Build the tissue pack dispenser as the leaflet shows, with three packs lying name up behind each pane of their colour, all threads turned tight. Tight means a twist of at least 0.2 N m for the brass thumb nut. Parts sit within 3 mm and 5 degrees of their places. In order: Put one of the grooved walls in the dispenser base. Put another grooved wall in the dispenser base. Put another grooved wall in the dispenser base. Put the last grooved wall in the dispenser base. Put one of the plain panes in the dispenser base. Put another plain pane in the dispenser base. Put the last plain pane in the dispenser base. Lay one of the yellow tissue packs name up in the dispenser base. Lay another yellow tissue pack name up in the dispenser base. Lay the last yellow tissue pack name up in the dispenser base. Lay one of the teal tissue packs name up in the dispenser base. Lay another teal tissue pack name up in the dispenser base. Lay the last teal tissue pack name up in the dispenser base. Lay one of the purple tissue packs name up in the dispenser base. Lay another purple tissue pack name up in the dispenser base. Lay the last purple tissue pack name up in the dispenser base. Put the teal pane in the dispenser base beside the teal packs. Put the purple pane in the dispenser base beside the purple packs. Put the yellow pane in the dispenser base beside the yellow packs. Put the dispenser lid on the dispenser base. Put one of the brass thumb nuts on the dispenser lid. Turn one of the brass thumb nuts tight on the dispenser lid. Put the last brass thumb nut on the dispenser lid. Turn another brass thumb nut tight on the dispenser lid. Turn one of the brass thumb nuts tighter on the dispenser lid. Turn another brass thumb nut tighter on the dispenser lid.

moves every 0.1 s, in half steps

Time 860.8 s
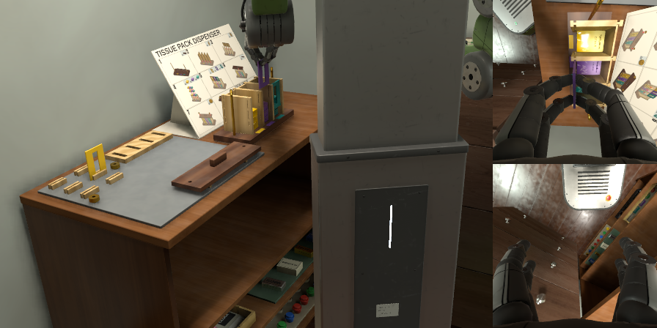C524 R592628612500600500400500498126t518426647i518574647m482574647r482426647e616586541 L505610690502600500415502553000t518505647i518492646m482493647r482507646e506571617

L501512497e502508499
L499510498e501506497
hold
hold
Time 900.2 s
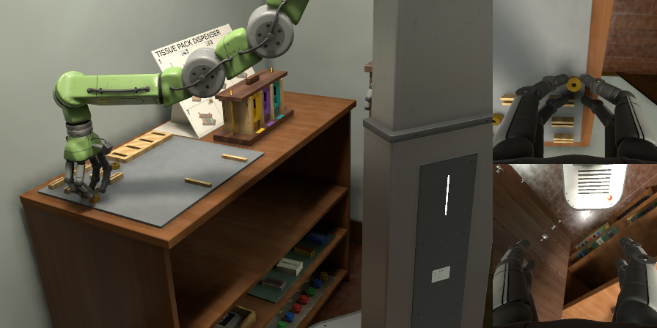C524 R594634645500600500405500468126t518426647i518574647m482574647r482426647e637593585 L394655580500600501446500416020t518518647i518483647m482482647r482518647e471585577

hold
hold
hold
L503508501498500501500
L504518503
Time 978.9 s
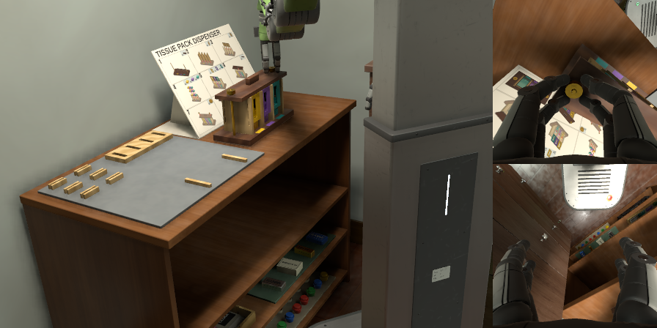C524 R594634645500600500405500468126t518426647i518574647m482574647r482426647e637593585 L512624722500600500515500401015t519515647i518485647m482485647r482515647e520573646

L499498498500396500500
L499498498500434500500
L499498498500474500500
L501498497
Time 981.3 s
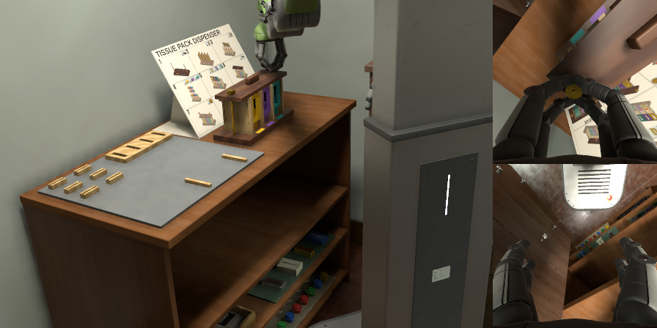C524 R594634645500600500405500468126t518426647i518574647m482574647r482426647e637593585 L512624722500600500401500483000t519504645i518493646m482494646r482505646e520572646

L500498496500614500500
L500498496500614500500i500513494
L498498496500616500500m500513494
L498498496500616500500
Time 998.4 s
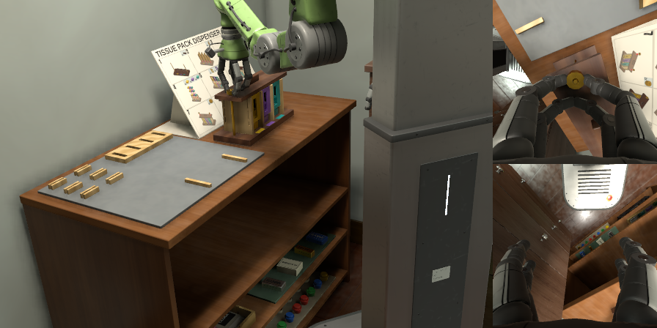C524 R594634645500600500405500468126t518426647i518574647m482574647r482426647e637594585 L484625671500600500442500581018t519517646i518483646m482495641r482504641e515583603

hold
hold
L502498495501516502500
L504498494501532502500
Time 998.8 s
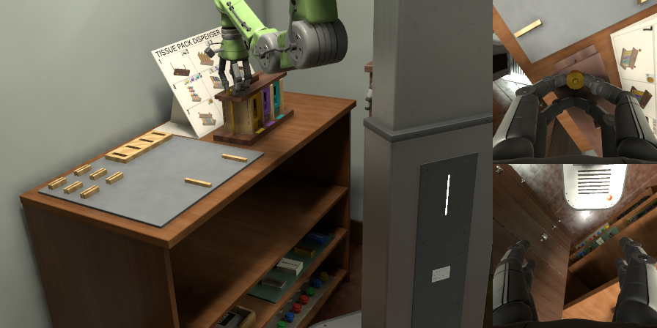C524 R594634645500600500405500468126t518426647i518574647m482574647r482426647e637594585 L484625670500600500449500586018t520517646i518483646m482495641r482504641e515583603

L503496492500538500500
L503498492500536500500
L502498495500524500500
hold
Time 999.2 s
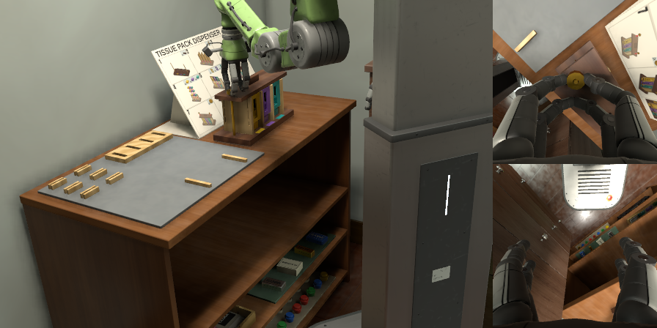C524 R594634645500600500405500468126t518426647i518574647m482574647r482426647e637594585 L484625669500600500467500594019t521518646i518483646m482495641r482504641e516582602

L502498499500504500500
Lt497472486i501538479
Li501538479
Li501538478
L504498498500506500500i502538478
L504498498500512500500i502538478
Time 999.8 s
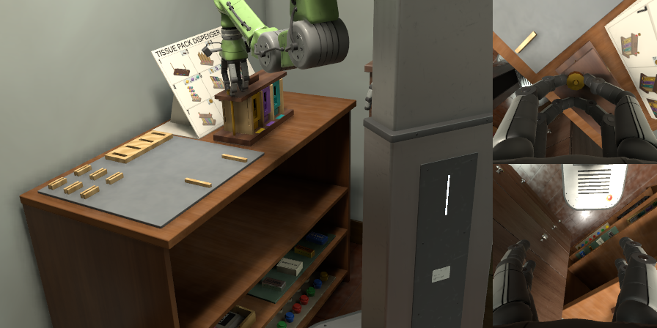C524 R594634645500600500405500468126t518426647i518574647m482574647r482426647e637594585 L484625669500600500468500595018t520517646i518483646m482495641r482504641e515582602

L504498498500512500500i502538478
Lt498474487i502538478
Li502538478
Li502538478
Li502538478
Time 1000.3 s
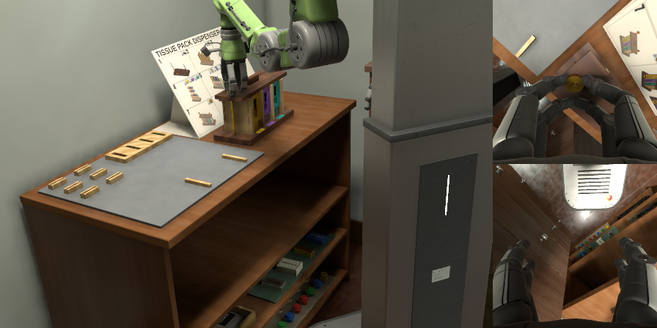C524 R594634645500600500405500468126t518426647i518574647m482574647r482426647e637594585 L483625669500600500472500596016t519516646i518483646m482495641r482505641e515582602

Lt500487495i501521492m500512494r500488494
Lt500499500i500501500m500501500r500499500
Lt500501500i500499500m500499500r500501500
L509498500t500501500i500499500m500499500r500501500
Lt500501499i500499499m500499499r500501499
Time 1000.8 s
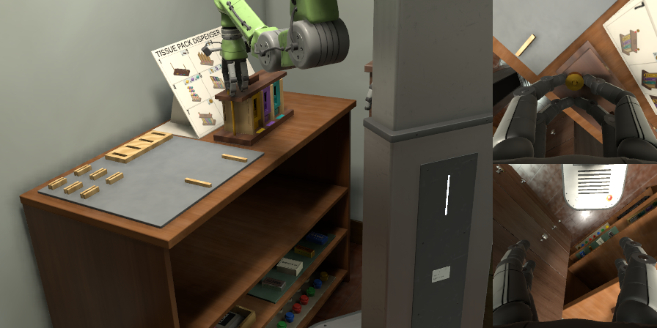C524 R594634645500600500405500468126t518426647i518574647m482574647r482426647e637594585 L484624669500600500473500596023t519518646i518480647m482492642r482507642e516582602

Lt500502499i500499499m500498499r500502499
Lt499507499i500495499m500489502r500511502
Lt499508500i500495500m500487504r500514504
Lt499505501m500487504r500514504
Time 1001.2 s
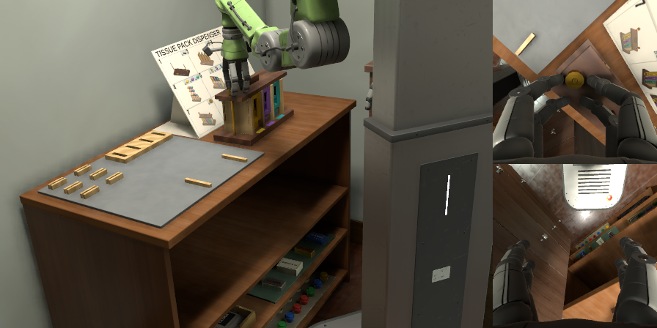C524 R594634645500600500405500468126t518426647i518574647m482574647r482426647e637594585 L485624669500600500473500596033t519525646i518476646m482484644r482515643e516582602

Lt500501501i500499501m500492503r500509503
Lt500499501m500495502r500505502
Li500501500m500497501r500503501
L499498498500492500500
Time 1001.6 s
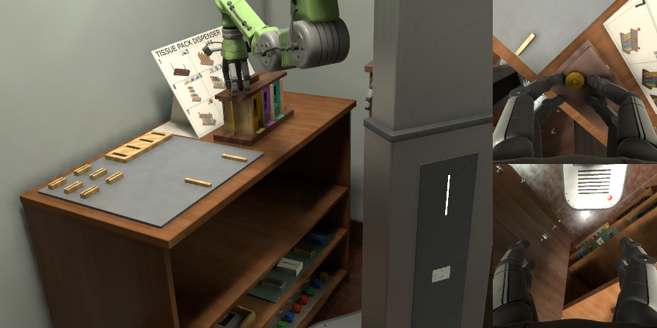C524 R594634645500600500405500468126t518426647i518574647m482574647r482426647e637594585 L485624669500600500472500596035t518525647i518475647m482476647r482524646e516582602

L500500500500474500500
L499500503500462500500
L497500504500458500500
L496498504501456502500
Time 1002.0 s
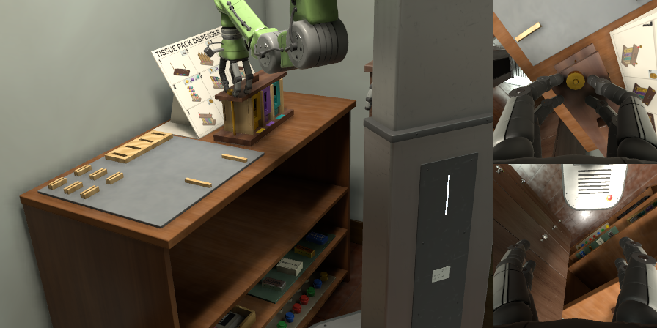C524 R594634645500600500405500468126t518426647i518574647m482574647r482426647e637594585 L484624670500600500448500585034t518525647i518475647m482475647r482525646e515583603

L497498504501456502500
L499500503500466500500
hold
L499500498500496500500
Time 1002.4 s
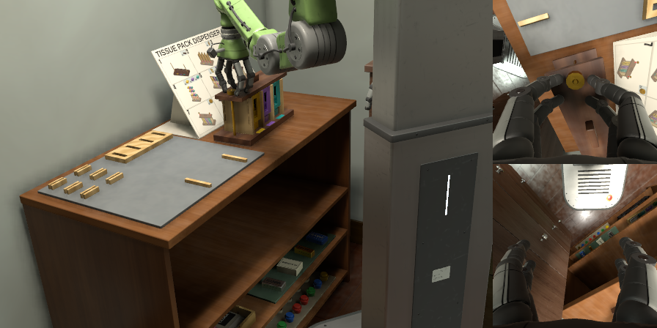C524 R594634645500600500405500468126t518426647i518574647m482574647r482426647e637594585 L484624671500600500432500573034t518525647i518475647m482475647r482525646e515584604

hold
hold
hold
L502498499
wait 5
Lt500494500i500505500m500506500r500495500
Lt500488500i500511500m500511500r500489500
Lt500487500i500512500m500512500r500489500
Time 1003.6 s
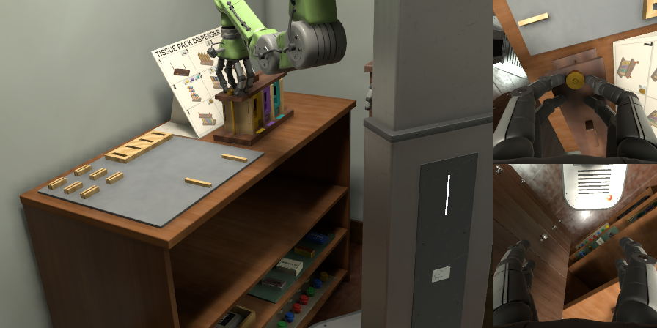C524 R594634645500600500405500468126t518426647i518574647m482574647r482426647e637594585 L484624671500600500432500573025t518520647i518479647m482479647r482521646e515584604

Lt500497499i500504499m500504499r500497499
Lt500489494i500517492m500515493r500486493
Lt500478488i500531483m500526484r500474485
Lt500473485i500536478m500531480r500469481
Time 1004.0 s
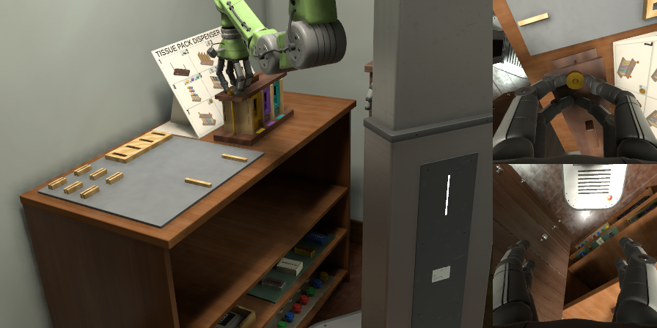C524 R594634645500600500405500468126t518426647i518574647m482574647r482426647e637594585 L484625671500600500432500574019t518518646i518483646m482495642r482506641e515584604

L501498497i500535480m500522486r500478487
Lt500472486i500537479m500524486r500477487
hold
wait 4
L503498496500506500500
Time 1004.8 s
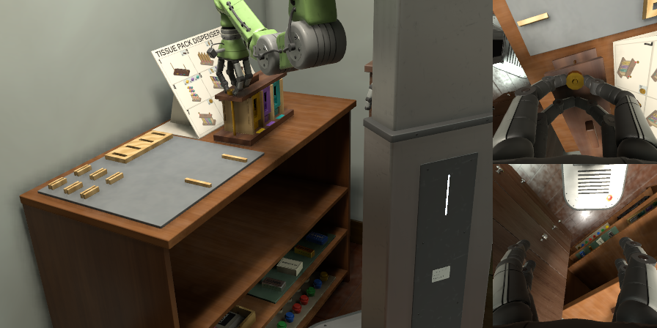C524 R594634645500600500405500468126t518426647i518574647m482574647r482426647e637594585 L484625671500600500432500574018t518517646i518483646m482496641r482506641e515584604

L504498496500520500500
L504498496500524500500
L504498496500514500500
hold
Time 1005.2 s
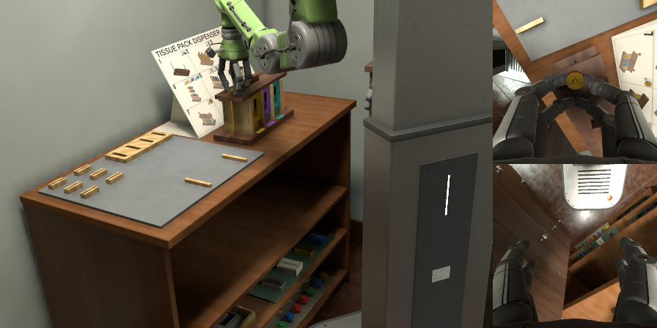C524 R594634645500600500405500468126t518426647i518574647m482574647r482426647e637594585 L484625670500600500442500581018t519517646i518483646m482496641r482506641e515584603

L501498497
hold
L503498496500508500500
L504498494500522500500
L504498494500526500500
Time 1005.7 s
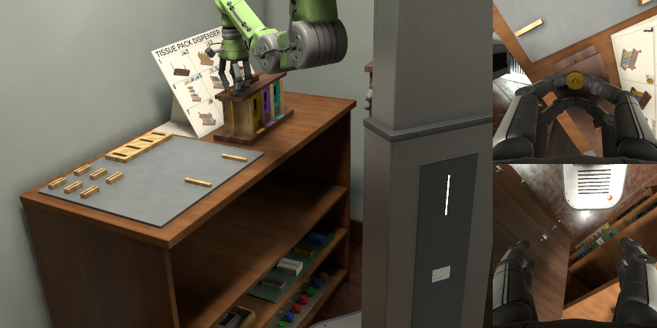C524 R594634645500600500405500468126t518426647i518574647m482574647r482426647e637594585 L484625670500600500447500585018t519517646i518483646m482496641r482506641e515583603

hold
hold
hold
L503498496500516500500
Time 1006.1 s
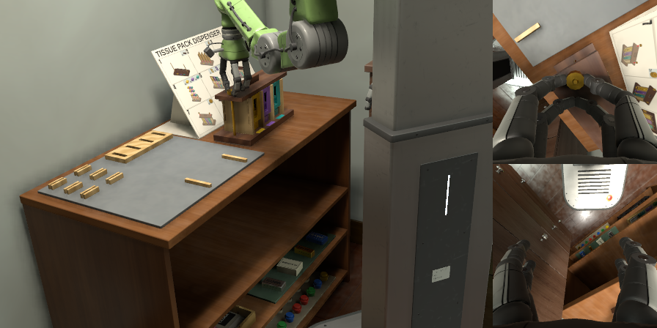C524 R594634645500600500405500468126t518426647i518574647m482574647r482426647e637594585 L484625670500600500452500588018t520517646i518483646m482496641r482506641e515583603

L504498494500530500500
L504498494500524500500
hold
hold
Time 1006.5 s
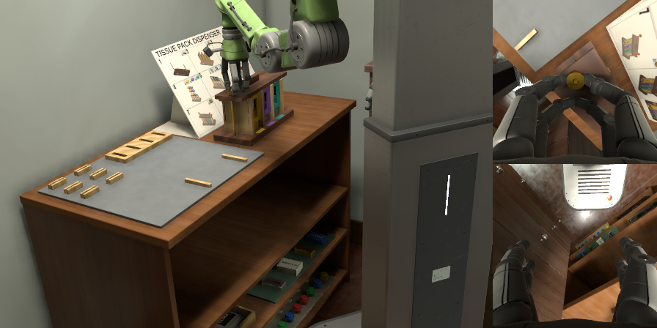C524 R594634645500600500405500468126t518426647i518574647m482574647r482426647e637594585 L485625669500600500464500593019t520517646i518483646m482496641r482506641e516582602

Lt498478490i501529486m500518489r500482490
Lt499492497i500511496m500507497r500493497
Lt500501500i500499500m500499500r500501500
L501498497t500501500
Lt500501500i500499500m500499500r500501500
Lt500501500i500498500m500498500r500502500
Lt499505500i500495500m500492501r500508501
